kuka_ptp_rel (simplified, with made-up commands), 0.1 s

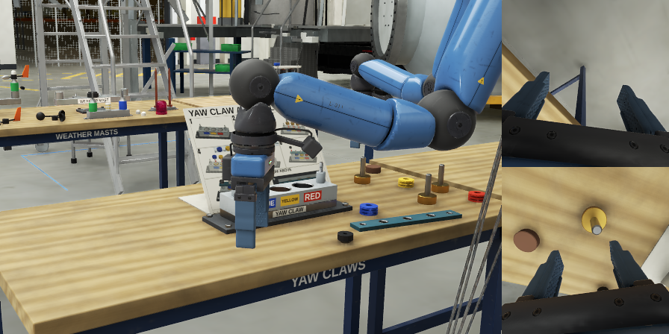R joints 50 14 89 0 -103 -32, 365 -552 117, 0 1 -100, 31 95 1, 65. L joints 25 17 91 0 -108 -25, 490 408 149, 0 0 -100, 0 100 0, 94. Torso joints 834. Base. Camera 303 1332 463, 20 -95 -22, -98 -21 1

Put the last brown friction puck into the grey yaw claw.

R: PTP_REL {A1 2.35, A2 1.87, A3 -3.52, A4 0.01, A5 1.65, A6 -2.35}
